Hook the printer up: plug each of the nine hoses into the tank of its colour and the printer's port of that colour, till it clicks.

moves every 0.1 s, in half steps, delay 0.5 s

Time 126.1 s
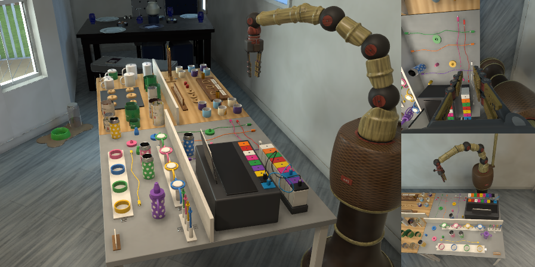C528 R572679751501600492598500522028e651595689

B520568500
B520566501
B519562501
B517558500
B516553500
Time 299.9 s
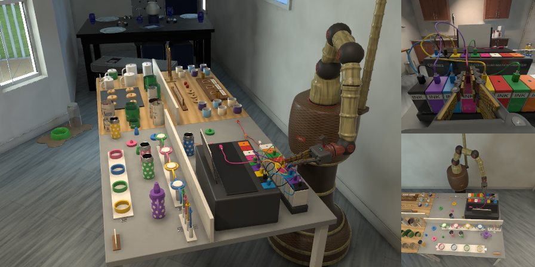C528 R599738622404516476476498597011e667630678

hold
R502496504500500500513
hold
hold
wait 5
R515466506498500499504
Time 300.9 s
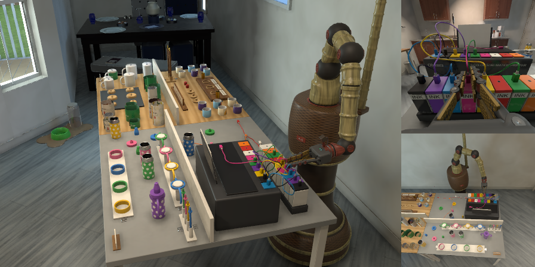C528 R599738623404516476476499597019e667629678

R531434508
R534396507501500488500
R522380511505500476500
R508378506509502460500
R498394506512504449500
R494402501512508442500
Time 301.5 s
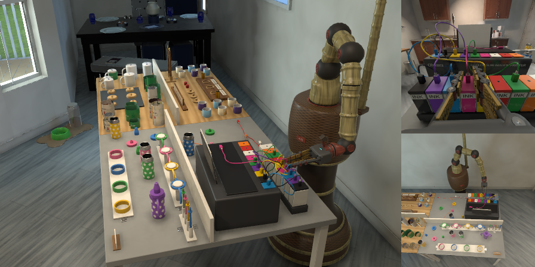C528 R601735623404516476475499597024e669624681

R492408501511516441500
R486410499507532443500
R481416499506546445500
R476428500500558448500
R469440502494566454500
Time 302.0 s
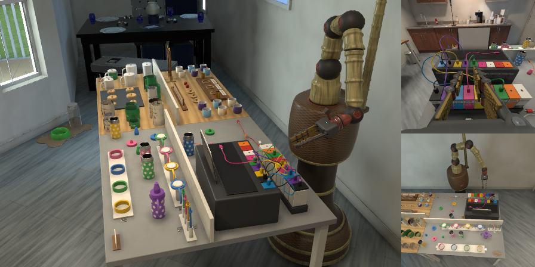C528 R604708624413545479476500597028e667590705

R463452510491570461500
R461458513489570465500
R458466517485572467500
R455470517481572471500
R453478520479572475500
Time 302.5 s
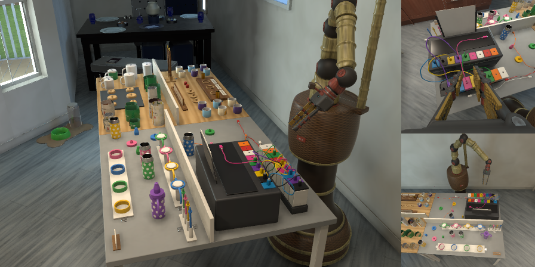C528 R600688624442581506511501599028e659580708

R455482521474572478500
R454486523471572482500
R455488524469570485500
R455492524468570489500
R458496524468572494500
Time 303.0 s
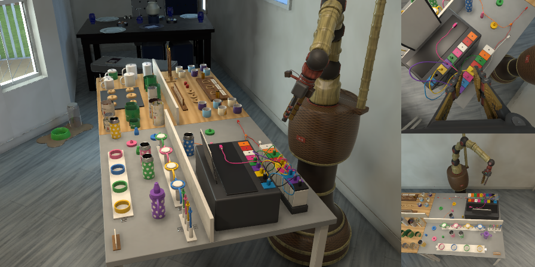C528 R589680626478596520568500574028e645582705

R458500524470572498500
R458500524474574501500
R458500521479574505500
R458502521485576507500
R456502520491578506500
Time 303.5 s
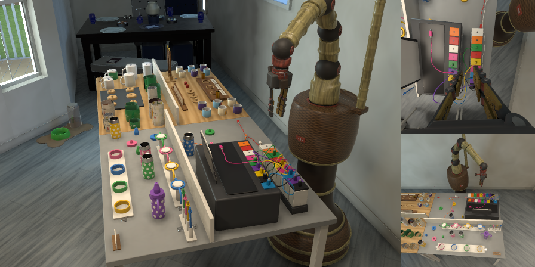C528 R576678632501600497599500512028e638579715

R457500518495578504500
R455502517499578502500
R455502517500578500500
R455502517500580500500
R454502519500580500500
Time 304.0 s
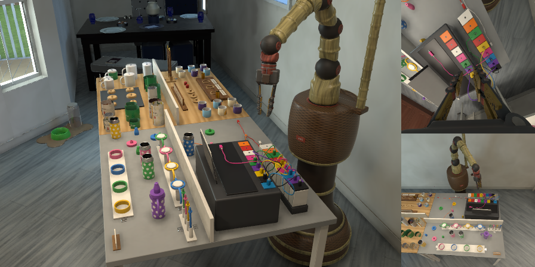C528 R565678636490598483585499448028e639577723

R453500518502580501500
R454502519502578501500
R455506517502578501500
R455508517499580502500
R454510516499580502500
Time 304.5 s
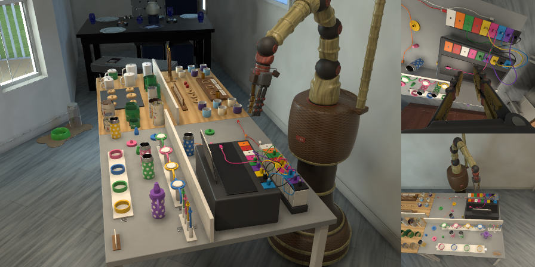C528 R553680640481598493531499405028e634579719

R455514517500580500500
R457520515502578501500
R457524515502578501500
R458530514499578502500
R458542517499578502500
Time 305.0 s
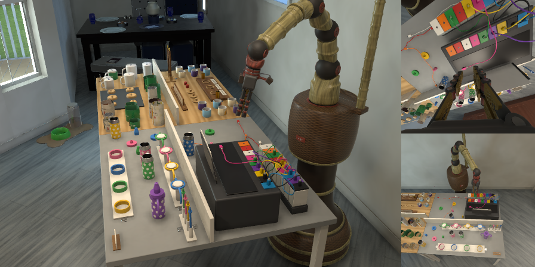C528 R541682643482598507462500407028e625586712

R454566519499576502500
R454590519500568500500
R468614514500544500500
R484620508
R498606506500502503500
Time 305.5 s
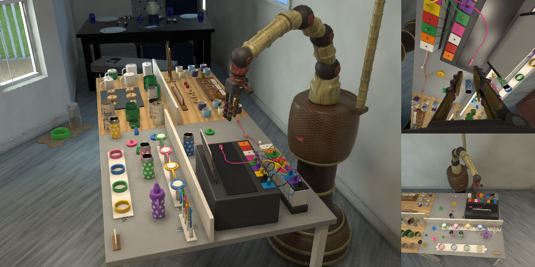C528 R531689646490598517415500447028e612598704

R502580504
R503542502
hold
R500496503
hold
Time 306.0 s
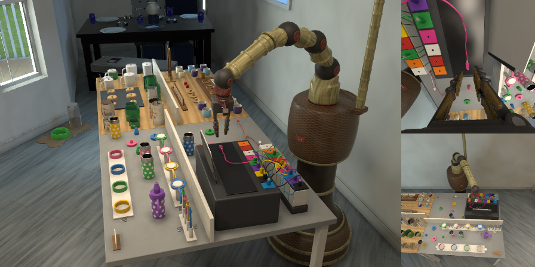C528 R522718648498598521401501485028e600614699

hold
hold
R502498501
R506500499500498500500
R508504499500496500500
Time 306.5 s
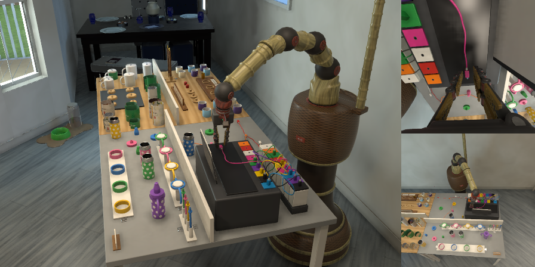C528 R523724648497598520401500485028e600617698

R507506500
R503506502
R500506503
R500508503
R500508503
R502508504
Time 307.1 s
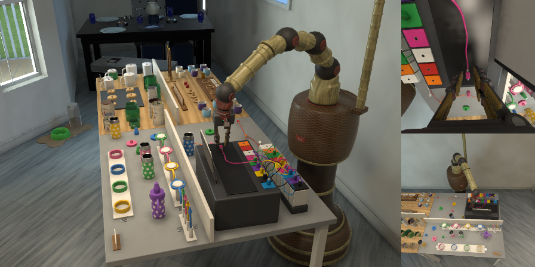C528 R524725648497598520401500483028e600617698

R502506504
R502508504
R500508503
R500508503
R500496503
